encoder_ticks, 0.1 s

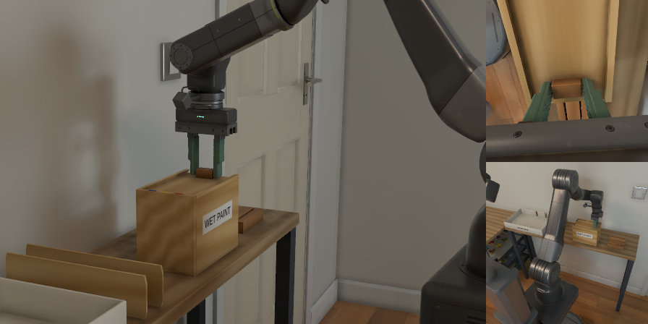R joints -6 46 69 -1 64 -92, 645 -6 156, 0 -1 -100, 99 14 0, 39. Torso joints 467. Camera -145 1172 460, 50 -84 -20, -86 -52 2
1979,2574,2838,2040,2777,1004,39,467

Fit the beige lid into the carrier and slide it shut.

1979,2575,2836,2040,2780,1003,47,467
